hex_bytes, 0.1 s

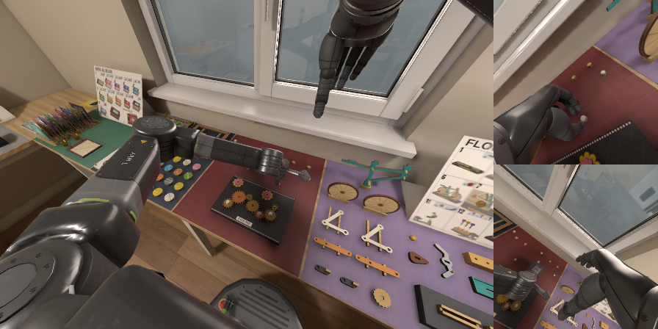R 137 143 299, 0 100 0, 40 0 92, 96, tips 15 -12 123, 21 106 124, 4 106 125, -13 107 122, -28 104 102. L 114 537 403, 0 100 0, -46 0 -89, 20, tips 15 -29 125, 23 -64 126, 6 -65 126, -10 -40 66, -21 -39 60. Camera 574, -2 74 67, 100 3 0

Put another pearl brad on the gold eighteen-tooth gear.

8008008008008008000008008008008008008008008008008008008008008008007F28048677E48107E4CA8800800800800800800800800800800800800800800800
